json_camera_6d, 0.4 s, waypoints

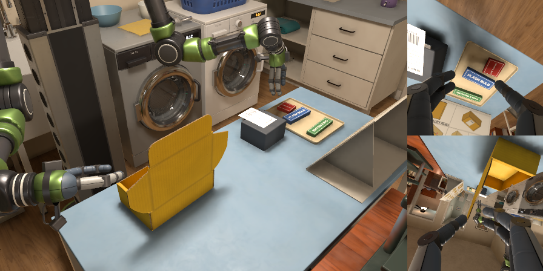R -194 83 705, 69 -9 72, -72 0 69, 28, tips 0 -23 146, 12 22 147, -12 22 147. L 286 -184 1271, 17 86 48, 45 -51 73, 70, tips 0 44 146, 12 -43 147, -12 -43 147. Base. Camera 737, -1 -80 -59
{"right": {"position": [-0.194, 0.083, 0.705], "rotation": [0.062, 0.996, 0.063, -0.721, 0.001, 0.693], "gripper": 0.028, "thumb": [0.000, -0.023, 0.146], "index": [0.012, 0.022, 0.147], "middle": [-0.012, 0.022, 0.147]}, "left": {"position": [0.286, -0.184, 1.271], "rotation": [-0.875, -0.090, 0.476, 0.452, -0.506, 0.735], "gripper": 0.070, "thumb": [0.000, 0.044, 0.146], "index": [0.012, -0.043, 0.147], "middle": [-0.012, -0.043, 0.147]}, "base": [0.000, 0.000, 0.000]}

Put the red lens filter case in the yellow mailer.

{"right": {"position": [-0.194, 0.083, 0.706], "rotation": [0.062, 0.996, 0.060, -0.721, 0.003, 0.693], "gripper": 0.030, "thumb": [0.000, -0.024, 0.146], "index": [0.012, 0.023, 0.147], "middle": [-0.012, 0.023, 0.147]}, "left": {"position": [0.333, -0.167, 1.336], "rotation": [-0.763, -0.460, 0.455, 0.643, -0.462, 0.611], "gripper": 0.071, "thumb": [0.000, 0.045, 0.145], "index": [0.012, -0.044, 0.147], "middle": [-0.012, -0.043, 0.147]}, "base": [0.000, 0.000, 0.000]}
